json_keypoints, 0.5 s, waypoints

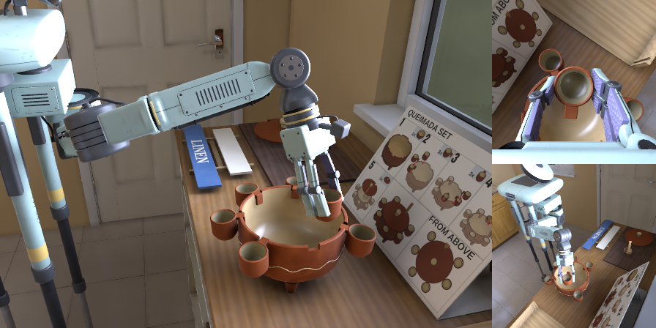R 714 -467 208, 24 -36 -90, -83 -56 0, 53. Base. Camera 420 -1077 629, 20 86 -47, 97 -22 1
{"arm": {"points": [685.6, -424.5, 316.0, 744.2, -447.0, 207.5, 684.1, -487.6, 207.7]}, "base": [0.0, 0.0, 0.000]}

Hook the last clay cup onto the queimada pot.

{"arm": {"points": [679.0, -474.2, 304.1, 721.9, -517.8, 195.9, 658.6, -532.2, 196.1]}, "base": [-0.1, -0.1, 0.000]}
